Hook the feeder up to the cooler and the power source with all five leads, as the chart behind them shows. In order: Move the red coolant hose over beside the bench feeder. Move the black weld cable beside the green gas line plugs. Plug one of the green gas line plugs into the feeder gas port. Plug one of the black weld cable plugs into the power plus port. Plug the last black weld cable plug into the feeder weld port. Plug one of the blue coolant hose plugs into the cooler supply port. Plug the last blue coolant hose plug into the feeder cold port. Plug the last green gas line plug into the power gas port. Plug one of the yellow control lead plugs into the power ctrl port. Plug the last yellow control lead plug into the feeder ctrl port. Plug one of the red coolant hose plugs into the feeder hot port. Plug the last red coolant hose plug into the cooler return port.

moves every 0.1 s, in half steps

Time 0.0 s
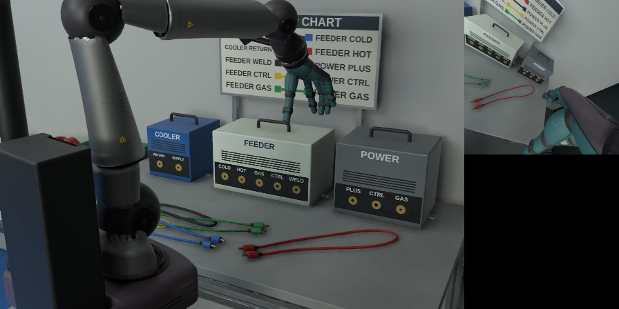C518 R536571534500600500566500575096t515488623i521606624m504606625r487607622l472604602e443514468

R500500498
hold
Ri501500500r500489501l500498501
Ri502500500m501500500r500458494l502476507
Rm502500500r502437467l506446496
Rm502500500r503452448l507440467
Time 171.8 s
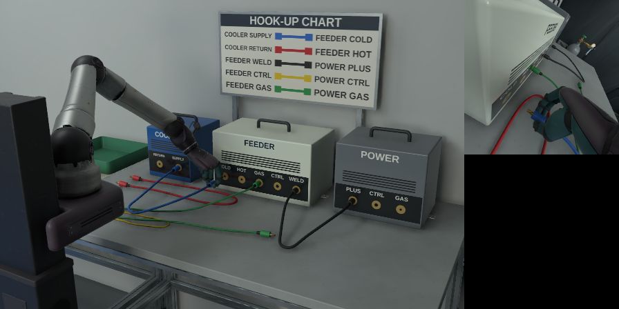C518 R479669684508599513588499453013t516533624i524562625m507560625r490543556l478542551e390564648

hold
hold
R502498498
hold
hold
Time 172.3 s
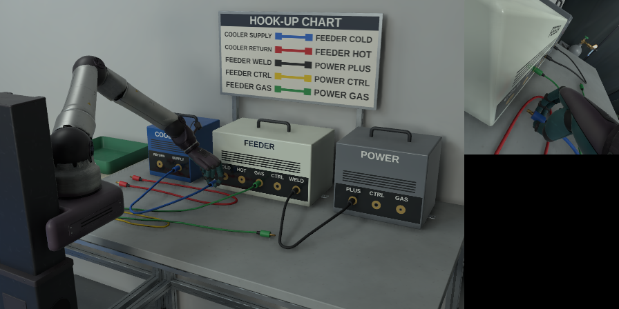C518 R480669685508599513588499453013t516533624i524562625m507560625r490543556l478542551e391565648

hold
hold
hold
hold
hold
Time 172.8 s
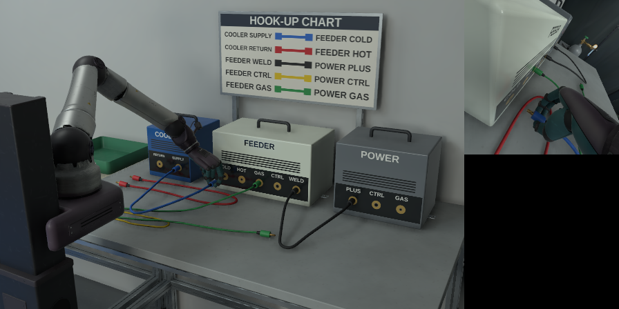C518 R480669685508599513588499453013t516533624i524562625m507560625r490543556l478542551e391565648

hold
hold
hold
hold
hold
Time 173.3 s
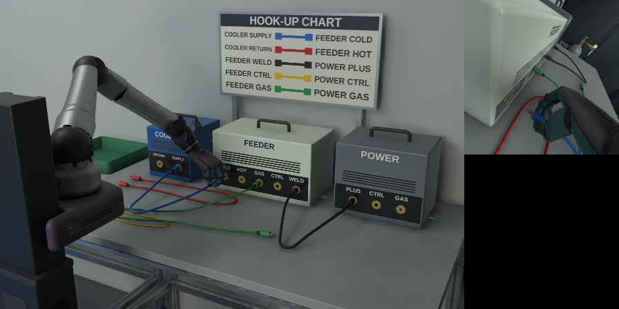C518 R480669685508599513588499453013t516533624i524562625m507560625r490543556l478542551e391565648

hold
hold
hold
hold
hold
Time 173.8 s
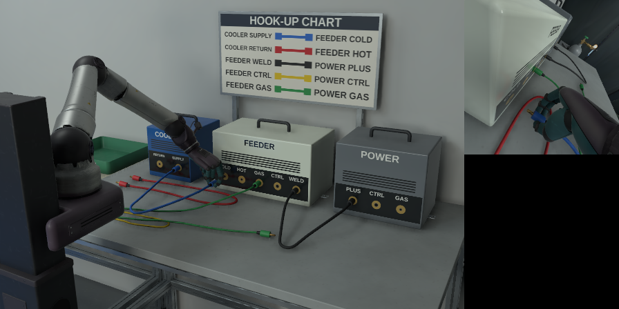C518 R480669685508599513588499453013t515533624i524562625m507560625r490543556l478542551e391565648

R508498508500496500500
R515498520500492500500
R523498533
R527498539t499523491
R525498539
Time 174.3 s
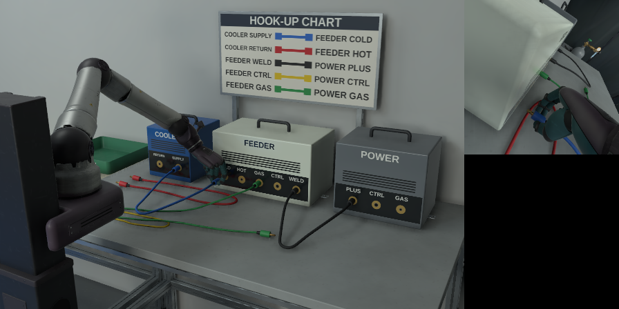C518 R483669690507599513590499456013t515533624i524562625m507560625r490543556l478542551e394567649

R521498533
R517498523
R513498518
R512496514
R510496514
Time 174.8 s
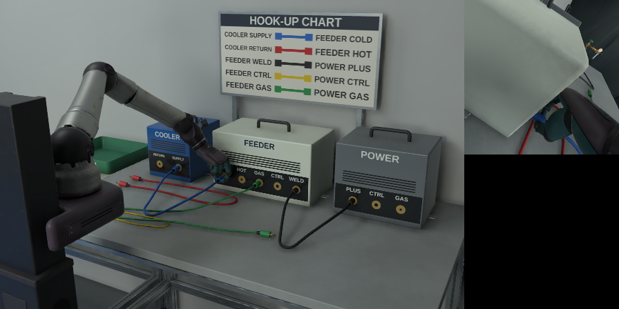C518 R486668695507599513590499456013t514533624i523562625m507561625r490543556l478542551e398570650

R508498514
R508498512
hold
hold
R502498506t503522492
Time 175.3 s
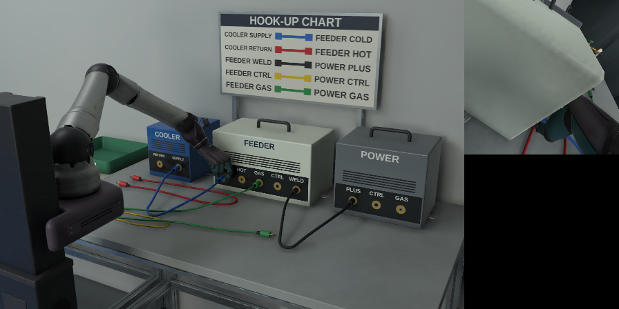C518 R487668696507599513590499456013t512533624i523561625m507561625r490543556l478542551e400571650

hold
hold
R498500498520502491500t502512496i499495498m499494497
R494502490535506483500t499500500i500500501m500500501
R492502486549508474500t500498500i500502500m500502500
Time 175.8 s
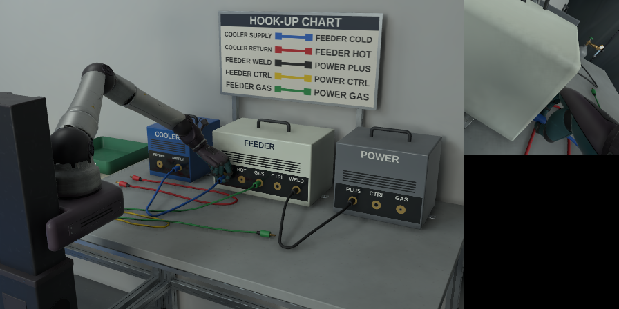C518 R487669696512597523589499454016t512531624i523562625m507562626r490543556l478542551e397571650

R489504484553508472500t500498500i500503500m501503500
R491504482555510470500
R491502482553510472500i500501500m500502500
R494500488539506479500t501500500i500499500m500502500r500499502l500499501
R496498494524504487500t502499500i501500500r500500504l501498505
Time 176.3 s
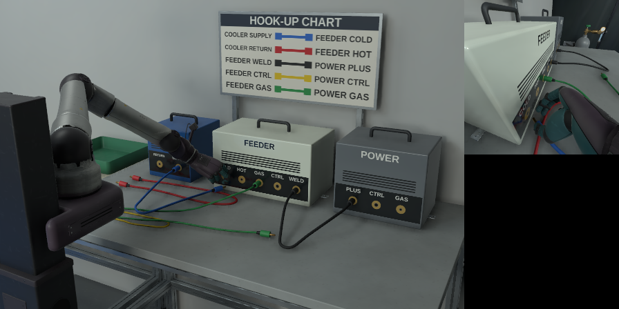C518 R486669695530581551586500449020t513530624i523564625m507566626r490542557l478541551e379578651

Rm499500499r500499504l501499504
Rr500499503l501498504
Rm499500500r500497504l500499504
Rt501500500r500498504l500500504
hold
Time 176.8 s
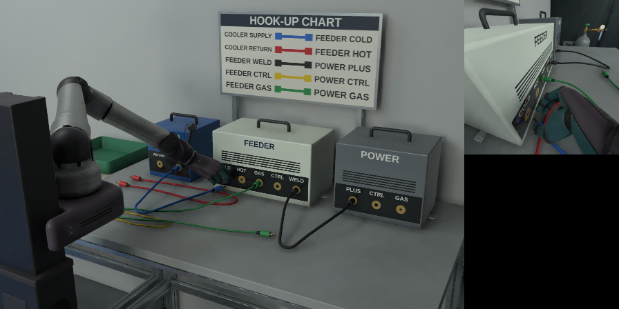C518 R486669695532579553586500449022t515529624i524565625m506566625r490540564l478539558e377581651

Rr500500502
hold
Ri500501501r500500501
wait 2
R498496492t500498500i500501500m500501500
R494496486
R487492476
R483492467
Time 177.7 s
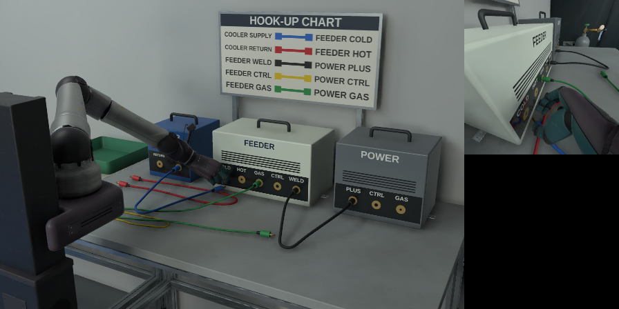C518 R485669694532579553586500449025t515527624i524566626m506567625r490540566l478539559e376580651

R479490459
R476488453
R475488455
R479490461
R485494472
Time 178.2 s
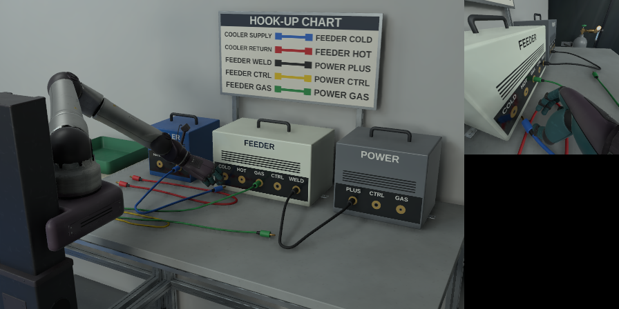C518 R480667686532579553586500449025t515527624i524566626m506567625r490540566l478539559e371577649

hold
hold
hold
hold
R500500504494508504500
R500502510488516506500
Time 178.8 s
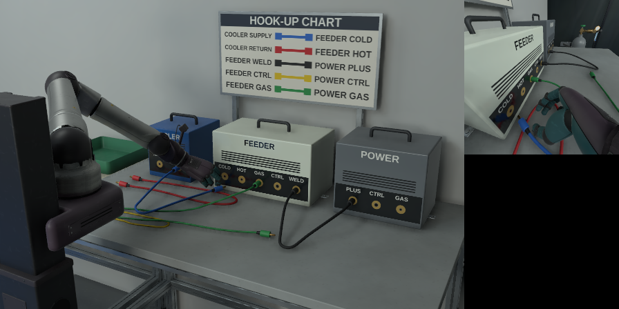C518 R479667684532579552585500448025t515527624i524566626m506567625r490540566l478539559e370576648

R501506520482526511500
R503508522478532515500
R503508526477536517500
R503506526477536519500
R503508526477536519500
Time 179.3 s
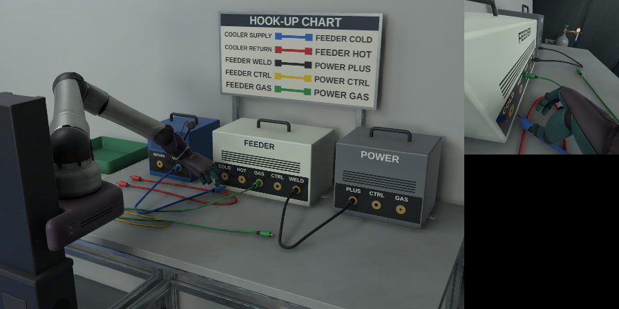C518 R480669688533588534573499432025t515527624i524566626m506567625r490540566l478539559e376577650

R505510526479536521500
R509520528481534521500
R513526528483530519500
R517534521488522514500
R517534515494512508500
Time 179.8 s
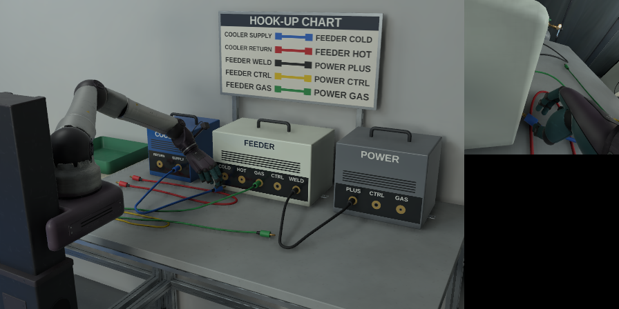C518 R481673693527595515557497418025t515527624i524566626m506567625r490540566l478539559e390585654

R512530508
R508522502
hold
R502506498
hold
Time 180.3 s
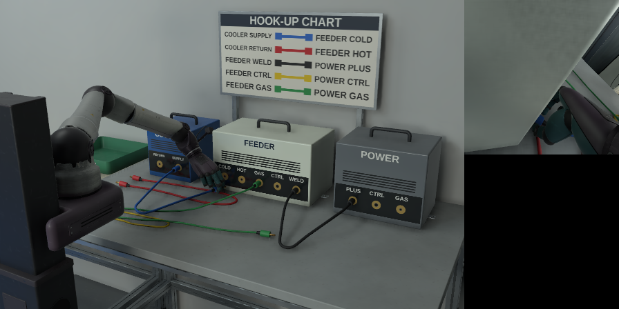C518 R483677694526596514555497417025t515527624i524566626m506567625r490540566l478539559e394589655

hold
hold
R502498500t500504500i500494500m500495500
R504498502
Rt500504501i500493500m500495500
Rt500504501i499498500m500495500
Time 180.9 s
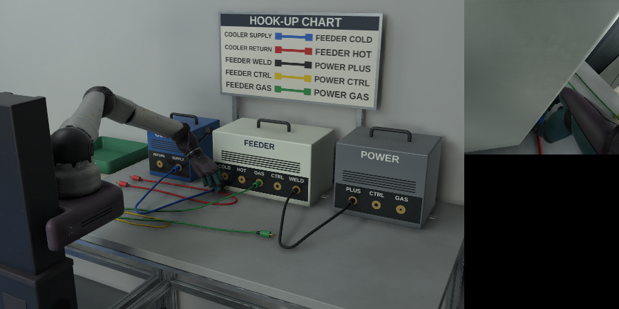C518 R483677695526596514555497417017t515530624i524561626m506562625r490540566l478539559e395589655

Rt500499500i499499499m500495500
Rt501506498i499495498m500498499
R500500500t502516495i499490497m500495497r500501498l501500499
Rt502525491i498487496m500491495r500500497l501500497
Rt503527490i498486495m500489494r500500497
